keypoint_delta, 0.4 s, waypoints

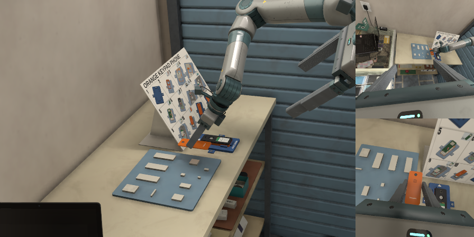R -11 832 1437, -50 84 21, 38 0 92, 49. L 224 397 877, -56 66 50, 36 -35 86, 128. Base. Camera 1757, -4 46 89, 100 8 0

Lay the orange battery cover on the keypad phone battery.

R570509581503500506499500495 L500500501501499501501499500 B500500500
